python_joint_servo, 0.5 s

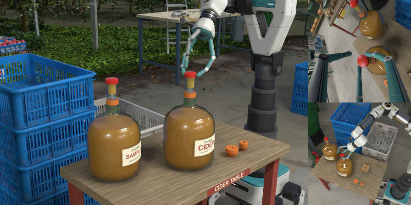R joints 111 16 -104 93 -110 61 69, 656 114 350, 63 20 -75, -72 -23 -66, 50, tips 0 -36 200, 23 13 202, -28 15 201. Torso joints 351. Camera 1657 1058 691, -63 -71 -32, -75 66 0
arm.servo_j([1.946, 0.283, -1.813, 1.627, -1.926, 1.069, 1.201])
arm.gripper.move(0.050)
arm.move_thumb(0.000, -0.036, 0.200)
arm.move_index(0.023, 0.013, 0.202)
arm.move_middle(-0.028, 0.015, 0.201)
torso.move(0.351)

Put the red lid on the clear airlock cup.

arm.servo_j([1.945, 0.282, -1.813, 1.625, -1.926, 1.069, 1.201])
arm.gripper.move(0.060)
arm.move_thumb(0.000, -0.024, 0.202)
arm.move_index(0.035, 0.020, 0.201)
arm.move_middle(-0.035, 0.019, 0.201)
